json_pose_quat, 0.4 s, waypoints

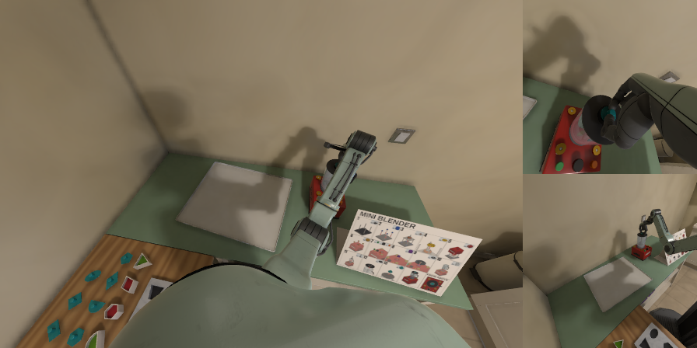R 414 -626 300, 0 0 -100, 51 -86 0, 3, tips 22 41 128, 25 71 129, 8 54 76, -14 51 68. Base. Head -29 49. Camera 98 -38 892, 57 -31 -76, -48 -88 0
{"arm": {"position": [0.414, -0.626, 0.300], "rotation": [0.001, -0.964, -0.267, -0.001], "gripper": 0.003, "thumb": [0.022, 0.041, 0.128], "index": [0.025, 0.071, 0.129], "middle": [0.008, 0.054, 0.076], "ring": [-0.014, 0.051, 0.068]}, "base": [0.000, 0.000, 0.000], "head": [-0.499, 0.861]}

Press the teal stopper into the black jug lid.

{"arm": {"position": [0.414, -0.626, 0.306], "rotation": [0.002, -0.964, -0.268, 0.000], "gripper": 0.002, "thumb": [0.022, 0.041, 0.127], "middle": [0.008, 0.053, 0.080], "ring": [-0.014, 0.050, 0.071]}}
